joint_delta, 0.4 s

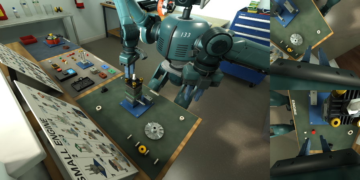R joints 144 15 -134 113 -44 57 141, 378 -78 132, 0 -1 -100, 98 19 0, 33. L joints 111 59 -88 114 -71 104 -86, 386 248 187, -1 0 -100, -59 81 0, 25. Torso joints 263. Base. Camera 791 318 528, -56 -49 -67, -67 74 2

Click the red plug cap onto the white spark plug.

R425497463551390406501500 L499500500501499499501500 T501 B500500500
